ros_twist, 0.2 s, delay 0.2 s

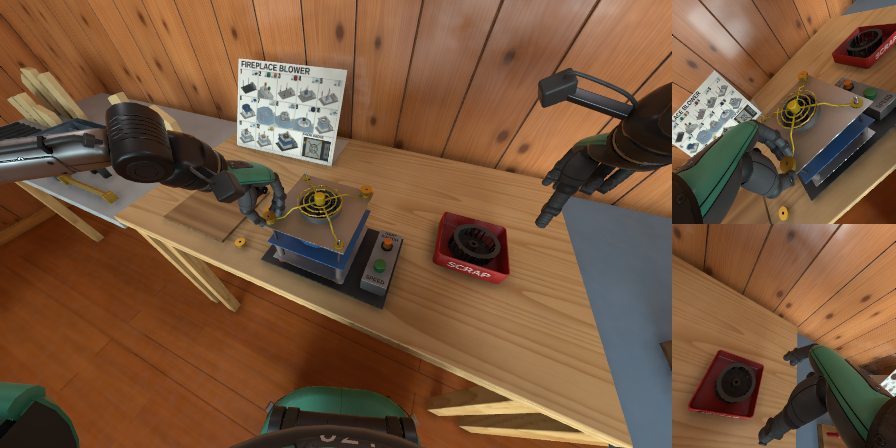R 438 -322 228, 0 0 -100, 82 -57 0, 96, tips 15 -12 123, 23 106 124, 6 106 126, -10 40 66, -22 39 60. L 431 161 167, 1 0 -100, -86 50 -1, 20, tips 15 -30 124, 24 -63 126, 7 -66 126, -10 -40 66, -22 -39 60. Base. Head 4 41. Camera 143 6 481, 65 5 -75, 7 -100 -1

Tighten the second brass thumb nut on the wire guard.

right_twist: {linear: {x: 0.000, y: 0.000, z: 0.000}, angular: {x: 0.00, y: 0.00, z: 0.00}}
right_gripper: {position: 0.096}
right_thumb: {thumb_x: 0.000, thumb_y: 0.000, thumb_z: 0.000}
right_index: {index_x: 0.000, index_y: 0.000, index_z: 0.000}
right_middle: {middle_x: 0.000, middle_y: 0.000, middle_z: 0.000}
right_ring: {ring_x: 0.000, ring_y: 0.000, ring_z: 0.000}
right_little: {little_x: 0.000, little_y: 0.000, little_z: 0.000}
left_twist: {linear: {x: 0.000, y: 0.001, z: -0.002}, angular: {x: 0.01, y: 0.00, z: -1.07}}
left_gripper: {position: 0.003}
left_thumb: {thumb_x: 0.000, thumb_y: -0.005, thumb_z: -0.001}
left_index: {index_x: 0.000, index_y: 0.000, index_z: 0.000}
left_middle: {middle_x: 0.000, middle_y: 0.000, middle_z: 0.000}
left_ring: {ring_x: 0.000, ring_y: 0.000, ring_z: -0.013}
left_little: {little_x: 0.002, little_y: 0.000, little_z: -0.011}
cmd_vel: {linear: {x: 0.000, y: 0.000}, angular: {z: 0.00}}
head: {pan: 0.00, tilt: 0.00}
